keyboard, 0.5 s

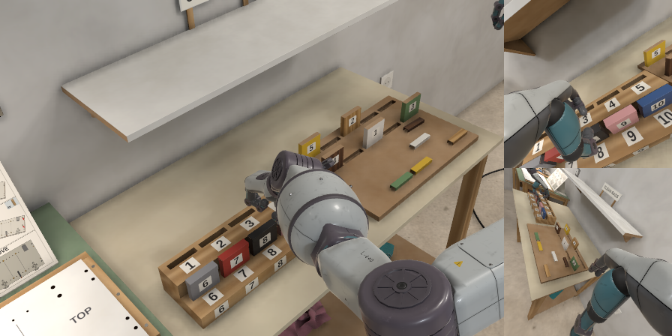R 740 743 1473, 0 100 0, -99 0 13, 119, tips 21 -14 152, 30 130 154, 6 130 155. L -24 930 931, -1 100 3, 68 3 -73, 16, tips 24 -33 133, 25 -84 135, 9 -54 93. Base. Camera 1824, -4 64 77, 100 7 0

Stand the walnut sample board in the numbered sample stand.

L> z100 thumb -1 46 19 index 5 -46 20 middle -3 -67 62
